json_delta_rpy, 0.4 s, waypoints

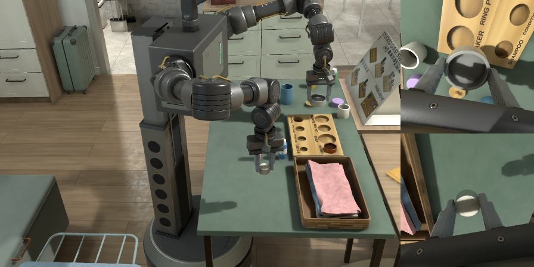R 419 -313 152, 0 0 -100, -87 -49 0, 37. L 507 246 120, 0 0 -100, -95 -31 0, 67. Base. Camera 696 -1444 1081, -34 76 -56, 93 37 -6

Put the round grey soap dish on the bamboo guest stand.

{"right": {"position": {"x": 0.0, "y": 0.0, "z": 0.1}, "grip": 0.31}, "left": {"position": {"x": 61.5, "y": -140.8, "z": -27.7}, "rotation": {"roll": -0.1, "pitch": -0.3, "yaw": 0.0}, "grip": 0.56}}
